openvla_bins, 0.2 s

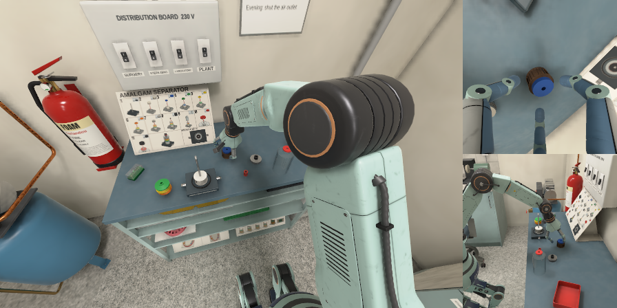R -16 -26 737, -13 41 90, -33 -88 35, 74, tips 0 -45 147, 39 22 147, -39 22 147. Base. Head -11 46. Camera 573, 0 -70 -72

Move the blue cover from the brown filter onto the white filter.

128 137 136 128 128 128 133 128 128 128 128 128 128 128 128 128 128 128 128 128 128
